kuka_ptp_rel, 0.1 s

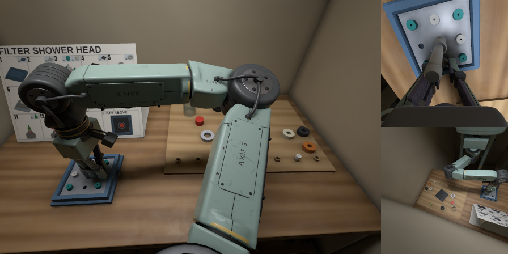R joints 29 106 -74 123 -68 94 -160, 528 225 49, 0 0 -100, 98 -20 0, 13. Torso joints 590. Base. Head -3 43. Camera 238 -4 465, 72 -4 -69, -5 -100 0

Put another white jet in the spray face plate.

PTP_REL {A1 0.18, A2 -0.09, A3 -0.06, A4 0.19, A5 -0.10, A6 -0.06, A7 -0.02}
GRIP(9.6)
